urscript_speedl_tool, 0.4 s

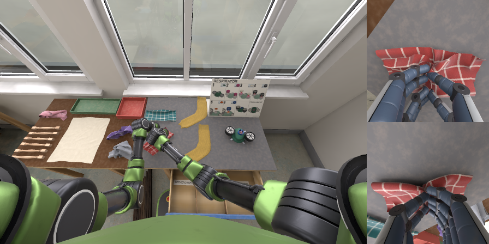R -157 848 381, -22 97 7, -59 -7 -80, 0, tips 0 -5 146, 12 6 146, -12 6 148. L -195 856 412, -3 100 -7, 72 7 69, 0, tips 0 7 144, 12 -5 145, -12 -5 146. Base. Head 0 57. Camera 1651, 0 84 54, 100 0 0

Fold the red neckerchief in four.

speedl(in_tool([0.000, 0.000, 0.000, 0.00, 0.00, 0.00]), a=5) # right
rq_move(255) # right
set_thumb([0.000, -0.034, 0.025]) # right
set_index([0.000, 0.026, 0.016]) # right
set_middle([0.000, 0.027, 0.018]) # right
speedl(in_tool([0.000, 0.000, 0.000, 0.00, 0.00, 0.00]), a=5) # left
rq_move(193) # left
set_thumb([0.000, 0.030, 0.006]) # left
set_index([0.000, -0.025, 0.001]) # left
set_middle([0.000, -0.027, 0.002]) # left
set_base([0.000, 0.000, 0.000])
set_head([0.00, 0.00])
